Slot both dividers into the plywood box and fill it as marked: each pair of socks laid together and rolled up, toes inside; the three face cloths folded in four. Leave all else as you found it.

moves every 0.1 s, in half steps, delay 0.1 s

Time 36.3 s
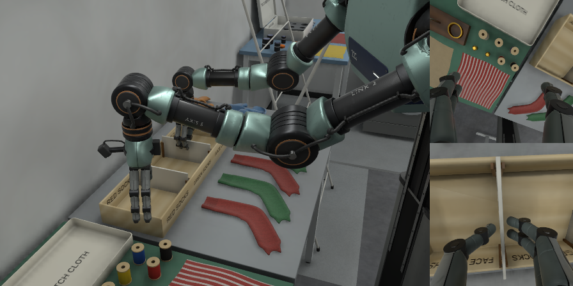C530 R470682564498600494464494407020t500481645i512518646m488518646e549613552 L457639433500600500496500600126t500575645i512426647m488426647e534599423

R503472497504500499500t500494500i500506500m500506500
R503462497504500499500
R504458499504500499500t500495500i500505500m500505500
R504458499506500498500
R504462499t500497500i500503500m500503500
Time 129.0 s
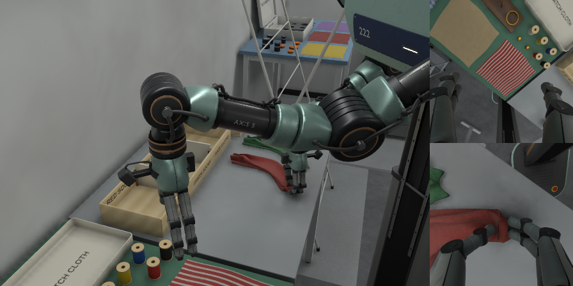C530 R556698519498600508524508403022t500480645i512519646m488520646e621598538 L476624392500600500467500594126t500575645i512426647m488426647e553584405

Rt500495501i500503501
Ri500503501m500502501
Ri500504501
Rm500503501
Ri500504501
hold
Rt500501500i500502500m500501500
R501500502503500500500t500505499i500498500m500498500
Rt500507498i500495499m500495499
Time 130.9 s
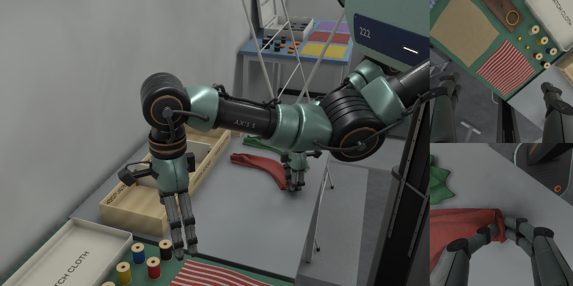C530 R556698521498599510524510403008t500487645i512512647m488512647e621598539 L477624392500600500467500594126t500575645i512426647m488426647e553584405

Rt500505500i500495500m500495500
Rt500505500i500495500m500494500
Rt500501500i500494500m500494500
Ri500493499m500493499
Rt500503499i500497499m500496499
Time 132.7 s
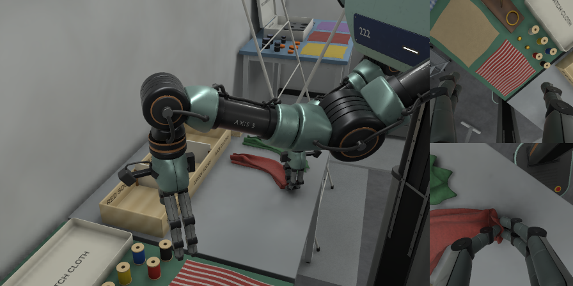C530 R556697522498600508524508403000t500490646i512505647m488505647e620597543 L477624391500600500467500594126t500575645i512426647m488426647e553584405

R501486507478500495500
R499484508475500495500
R499486508474500493500
R499488508474500493500
R501490507476500494500
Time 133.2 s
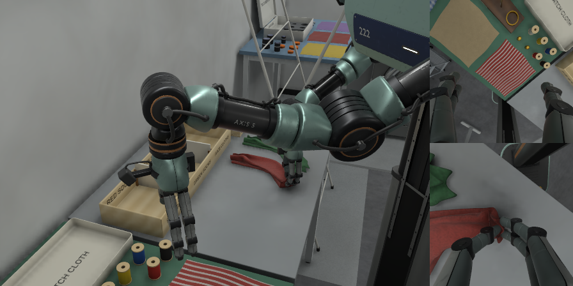C530 R555694523503599489524488404000t500491646i512505647m488505647e614592557 L476624392500600500467500594126t500575645i512426647m488426647e553584405

R501490507478500495500
R499492508478500495500
R500494510478500495500
R500494510478500495500
R500494510478500495500
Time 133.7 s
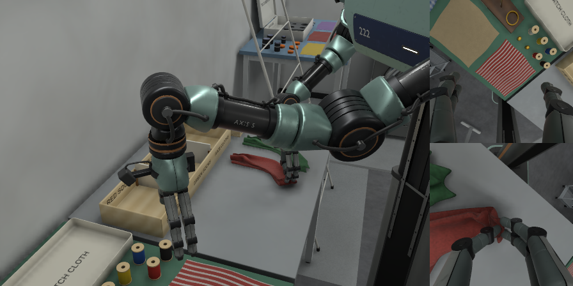C530 R555692525508594468522467408000t500491646i512505647m488505647e606586570 L476624392500600500467500594126t500575645i512426647m488426647e553584405

R499496511476500494500
R499500511474500493500
R497500513471500493500
R499500514471500493500
R497502515468500493500
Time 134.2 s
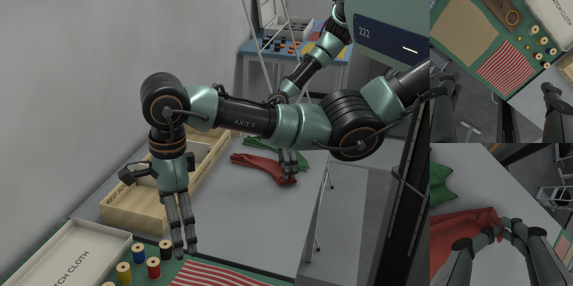C530 R554692528514582444519443420000t500491646i512506647m488505648e597585575 L476624392500600500467500594126t500575645i512426647m488426647e553584405

R499502514471500493500
R499500511475500495500
R499500508481500495500
R501500504487500497500
R501500502493500498500
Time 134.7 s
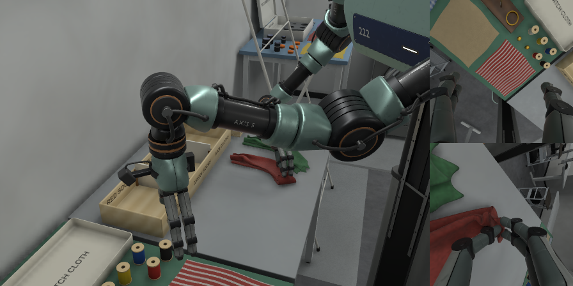C530 R553692532518566427515425436000t500491646i512506647m488506648e591591571 L476624392500600500467500594126t500575645i512426647m488426647e553584405

R503498500497500500500
hold
hold
hold
R501496502500500500500
R501494504497500500500
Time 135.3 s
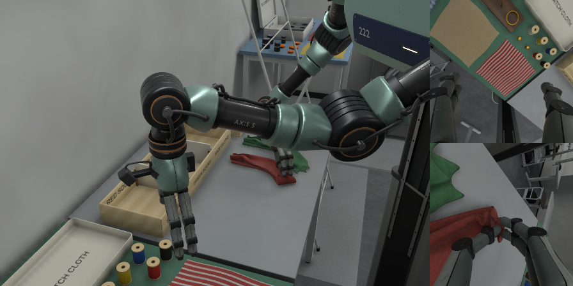C530 R553692532518564425515423438000t500491646i512506647m488506648e591591571 L476624392500600500467500594126t500575645i512426647m488426647e553584405

R499490508493500498500
R499488511493500498500
R497490513493500498500
R497492513494500499500
R499496514496500501500
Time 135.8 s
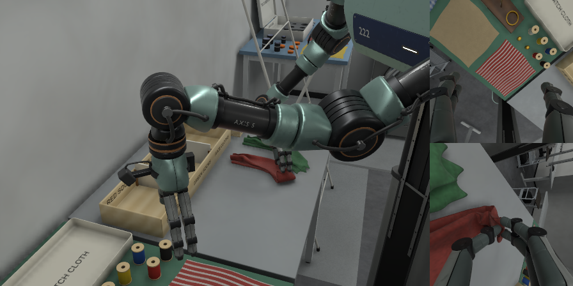C530 R552690535519560422514420442000t500492645i512506647m488506648e588591572 L476624392500600500467500594126t500575645i512426647m488426647e553584405

R499498514497500500500
R499500514
R499502514499500498500
R500502513
R500504510
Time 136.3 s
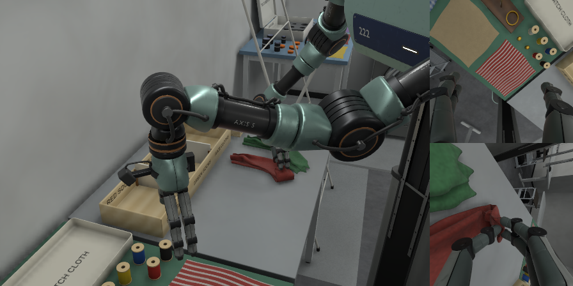C530 R551690539519558421513418444000t500492645i512506647m488506648e585592571 L476624392500600500467500594126t500575645i512426647m488426647e553584405

R501506507501500502500
R501506502504500502500
R500506500507500502500
R503506500507500502500
hold
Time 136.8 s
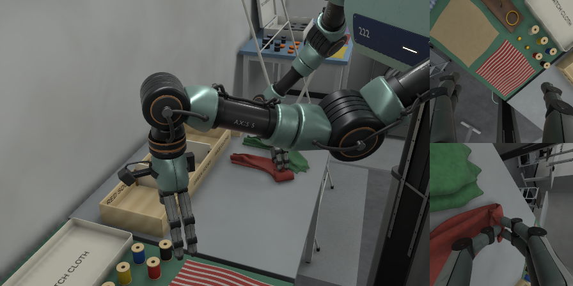C530 R551692540519560422514420441000t500492645i512506647m488506648e584593570 L476624392500600500467500594126t500575645i512426647m488426647e553584405

R502500499503500500500
R502498499
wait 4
Rt500509496m500492496
Rt500505498i500497498m500496497
Rt500500499i500502499m500502498
Rt500498500i500503499m500503499
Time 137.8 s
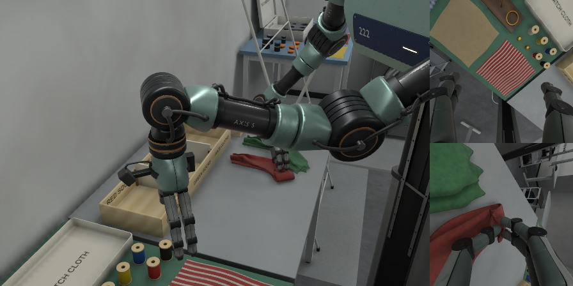C530 R551693541519562423514421440000t500492645i512507647m488507647e585592571 L476624392500600500467500594126t500575645i512426647m488426647e553584405

Ri500503499m500503499
Rt500498500
R502496499t500495500i500504500m500504500
Rt500496500
R502494499t500496500i500505500m500505500
